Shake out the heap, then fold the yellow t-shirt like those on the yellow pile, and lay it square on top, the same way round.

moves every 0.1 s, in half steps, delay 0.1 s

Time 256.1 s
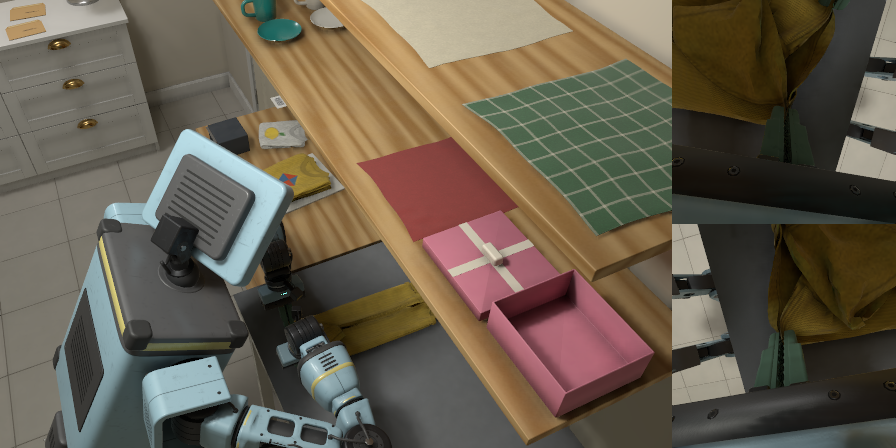C545 R473849479487595528591500542004e512797393 L465849508513595472409500458003e423811590

R500494500
hold
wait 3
R506476501500500496500 L506480501500500498500
R512452503501500494500 L510458503501500496500
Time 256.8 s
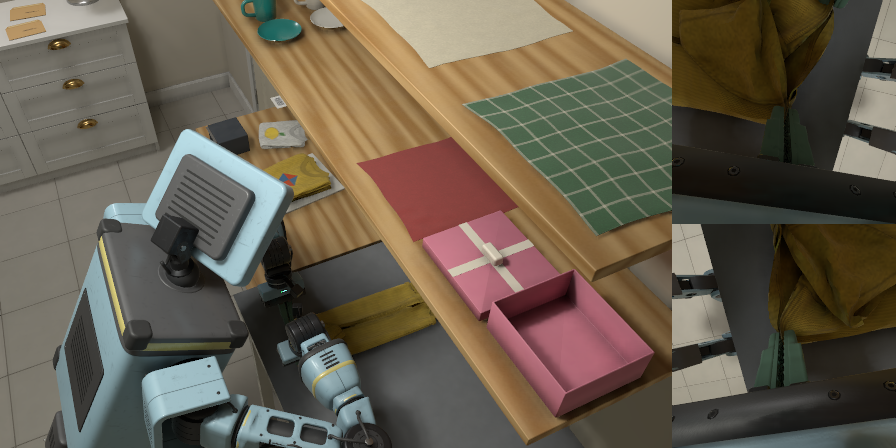C545 R473846479486595528591501542004e512796393 L466847508513595472409500458003e423809591

R513442504503500494500 L511448505503500494500
R515446504503500494500 L512450503501500494500
R521448507501500494500e503462506 L519452508501500494500
R530450512501500494500e502460504 L528456513503500494500
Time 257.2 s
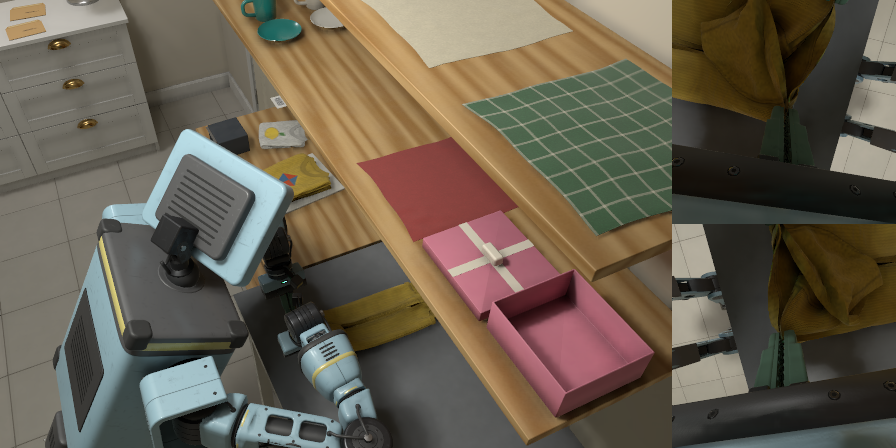C545 R476835480491595530591496542004e513790393 L468837509517595473409504458003e426804591

R536450516503500494500 L532456514503500494500
R538452517503500494500 L534458514503500494500
R543458519503500494500 L538462515503500494500
R549462522503500494500 L545466519503500494500
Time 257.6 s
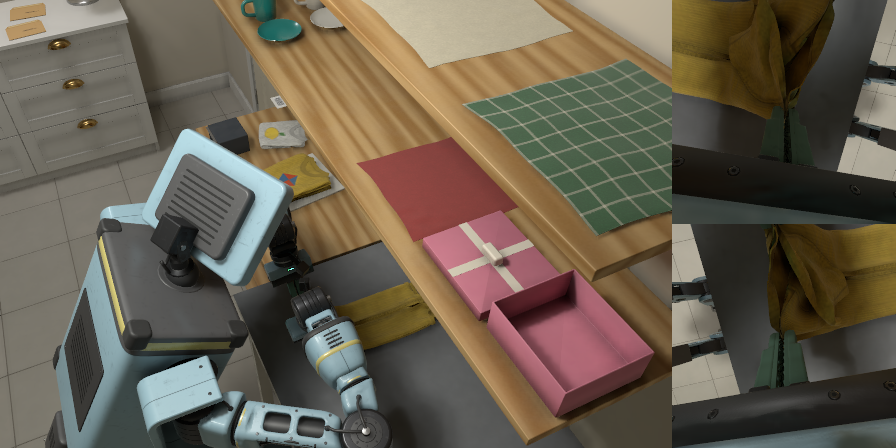C545 R482826483495595531591491541004e513782394 L474828511521595475409509458003e428798590

R553464524503500494500 L549468522501500494500
R553466524503500494500 L549468522501500494500
R549474522501500494500 L545476519503500494500
R547482520501502496500 L540484517
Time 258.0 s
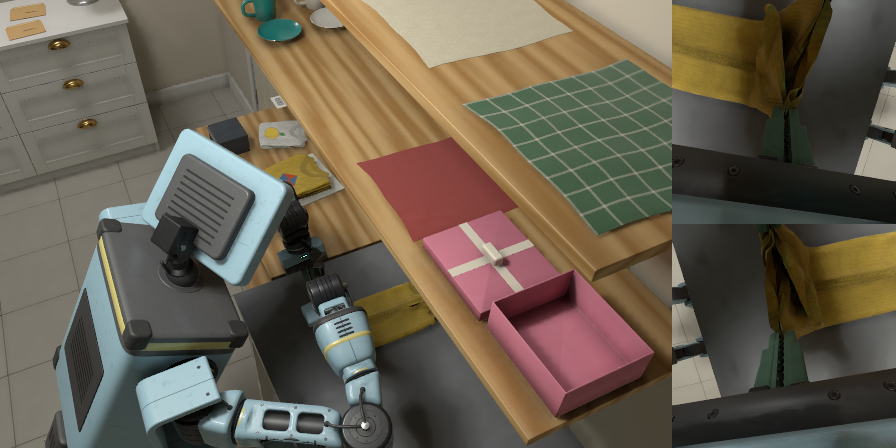C545 R493818487499594533590486541004e513779396 L483821516524594477410513459003e430794590

R547486520501502496500 L540488517501500496500e506486497
R545486521503500496500 L540488517501500496500
R545488519503500494500 L538488517501500494500
R545490519 L538490517501500494500
